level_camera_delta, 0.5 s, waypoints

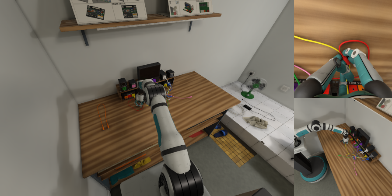R -59 819 782, -5 100 1, -93 -5 36, 35, tips 0 28 99, 12 -4 147, 14 19 147, -15 20 147, -12 -4 147. Base. Camera 835, 0 68 73, 100 0 0

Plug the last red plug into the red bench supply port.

R500500500500500500494t500500500i498501500m497496500r503496500l502501500 B500499500
